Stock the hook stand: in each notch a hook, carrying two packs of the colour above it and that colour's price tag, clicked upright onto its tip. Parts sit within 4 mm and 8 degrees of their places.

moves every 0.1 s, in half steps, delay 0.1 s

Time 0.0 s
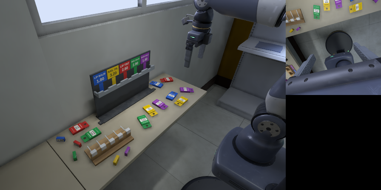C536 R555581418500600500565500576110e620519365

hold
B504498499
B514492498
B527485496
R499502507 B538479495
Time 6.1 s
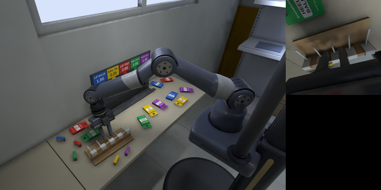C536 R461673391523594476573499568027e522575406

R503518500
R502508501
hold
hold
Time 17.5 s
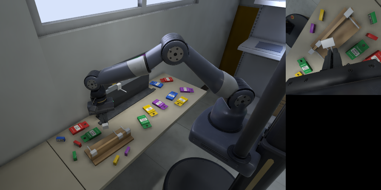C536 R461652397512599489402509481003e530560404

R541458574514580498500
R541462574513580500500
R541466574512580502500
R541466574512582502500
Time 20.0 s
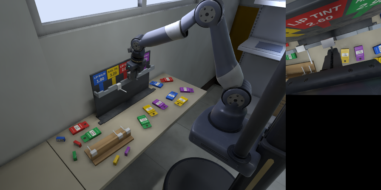C536 R490634466486598513567499574003e563533427

R502524501
R503520500
R503518500
R501518498
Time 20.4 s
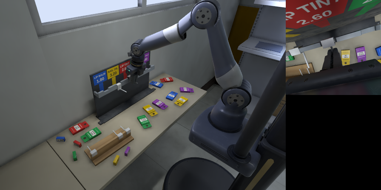C536 R490640466486598513567499574003e560534428

R501514498498500499500
R503508500
hold
hold
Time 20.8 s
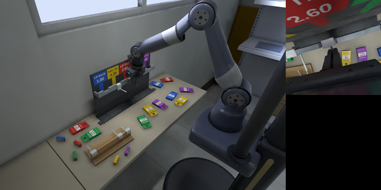C536 R490643466487598513567499574003e559536429

hold
R502498501500500500524
hold
hold
hold
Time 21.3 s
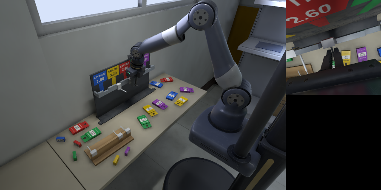C536 R489643466487598512567499574013e559536429

hold
hold
R505492497
R509482492
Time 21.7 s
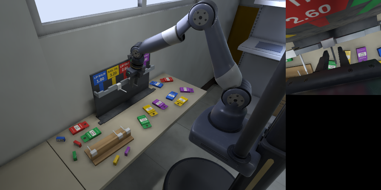C536 R489643466487598512567499574027e559536429

R518472481500496500500
R527466466501486498500
R528468448501466496500
R522478433500440490500
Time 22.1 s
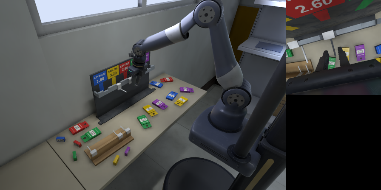C536 R493638462487598512563499577027e563532426

R512490430500422487500
R502498433500416484500
R496506438500414487500
R490512441499412489500
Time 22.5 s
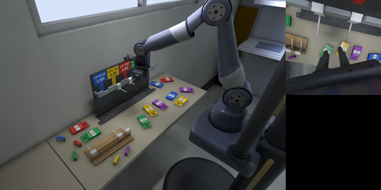C536 R495635448491599507515495599027e566529421

R490514446496414489500
R485516448495412491500
R484518449493412492500
R483522451493414492500
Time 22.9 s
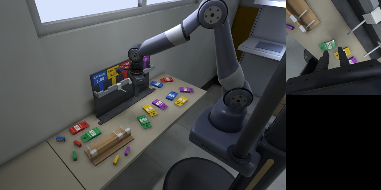C536 R493639435497600500450498587027e562531418

R482524452494414495500
R482526452491412498500
R482528452490412497500
R479530455488414498500
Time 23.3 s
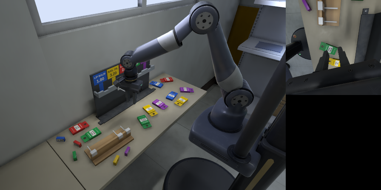C536 R488644424503600495407505537027e554536416

R479536455487414500500
R479540455486414502500
R478546457486418502500
R479552463488424503500
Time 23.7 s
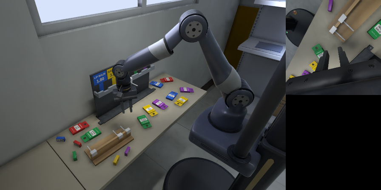C536 R483652414510599490404507473027e545543413

R484550472489440504500
R491540483492464504500
R497528490496482502500
R500516497
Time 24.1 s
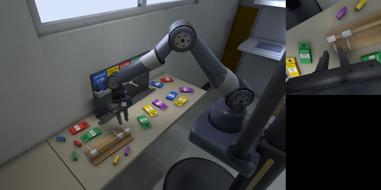C536 R479663408514598487425502434027e537551411

R502508501
hold
hold
hold
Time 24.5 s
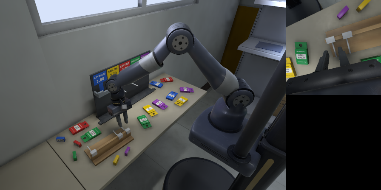C536 R479666408514598487427501432027e535553411

R503508500
R503522500
R503536500
R503544500
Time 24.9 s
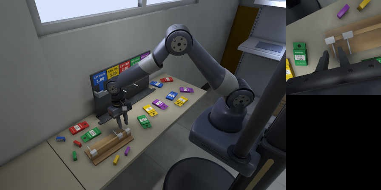C536 R479669407514598487427501432027e534554411

R503540500499500502500
R503530500
R502516501
R502508501
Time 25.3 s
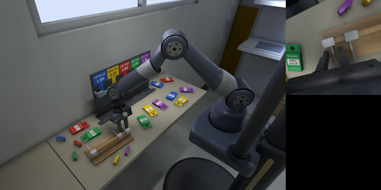C536 R480677407514598486427500432027e531558412

hold
R503500500
hold
hold
R503498500500500500472
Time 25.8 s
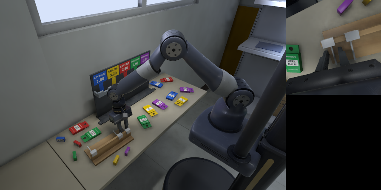C536 R480678407513598486427500432027e530559412

hold
hold
R502498501
hold
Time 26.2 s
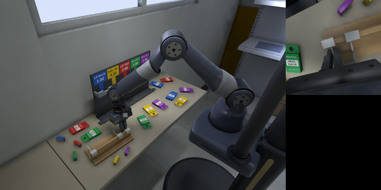C536 R480678407514598486427500432004e530559412

hold
R502496501
R502482501
R503466500
R504446501
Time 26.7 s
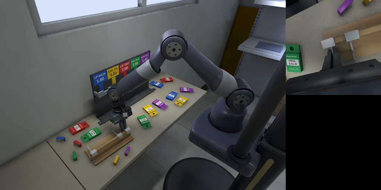C536 R479677407513598486427500432003e531559412

R509432505501506498500
R525424523505528497500
R543426542508550493500
R554432558509566492500
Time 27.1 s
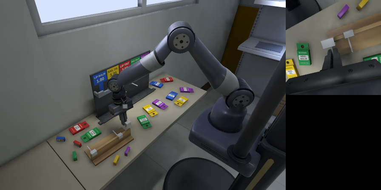C536 R482663409513598487421502439003e538550412

R557444566509574492500
R556452570511578493500
R555456572512580494500
R551462571511578496500
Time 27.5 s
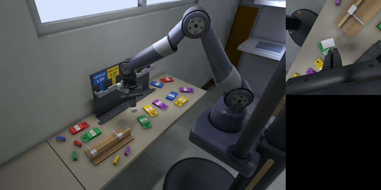C536 R493650423511599487401510490003e551538418

R548464574510580497500
R546464577508582499500
R543468578510582500500
R542470579509582502500
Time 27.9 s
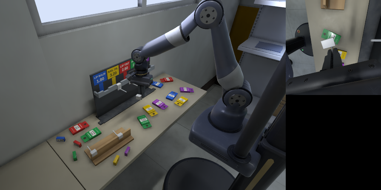C536 R504642440505599489414510550003e563532423

R539470582508582503500
R536474583508582503500
R536476587508584503500
R533476587508582506500
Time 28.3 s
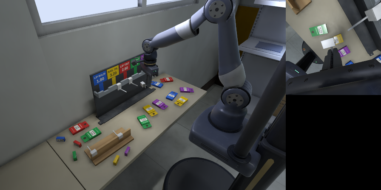C536 R512636457498600494459504591003e572528426

R530478588507580508500
R527480591505580509500
R524482596507580511500
R518488593507574511500
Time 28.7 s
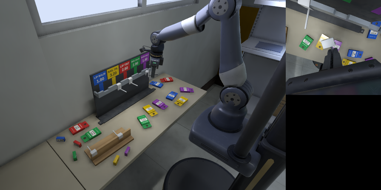C536 R518632477491600502520499598003e577527430

R511494586504564511500
R505502565504544508500
R498506544503528505500
R495506522502512504500
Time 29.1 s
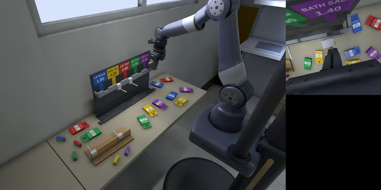C536 R520631495487599511563500578003e578529436

R498504509
R500502503500500500500
hold
hold
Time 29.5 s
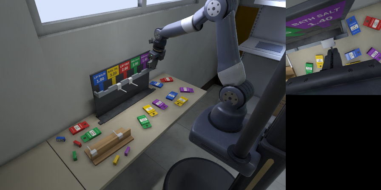C536 R519632499486598512567500574003e576530438

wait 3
R501500498
hold
hold
R501498498
hold
R501500498
R500510500
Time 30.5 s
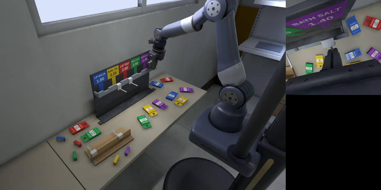C536 R519632498486598512567500575003e576530438

R499522502
R499526502
R500524500
R501524498
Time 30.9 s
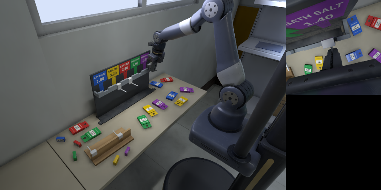C536 R519637499487598512567500575003e575531440

R503522500
R502520501
R503518500
R501514498
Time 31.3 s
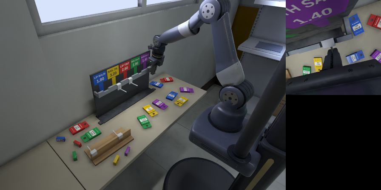C536 R519642499486598512567500575003e573533442

R501508498
hold
hold
R503500500498500499524
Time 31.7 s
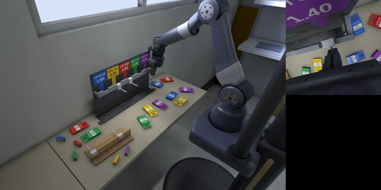C536 R519644499486598512567500575003e572534443

hold
hold
hold
hold
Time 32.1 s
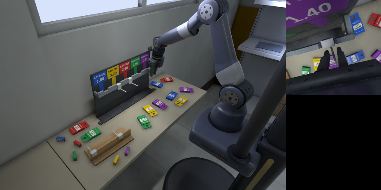C536 R519644499487598512567500575026e572534443

hold
R501496498
R507486495
R513474487
R519468469500492500500
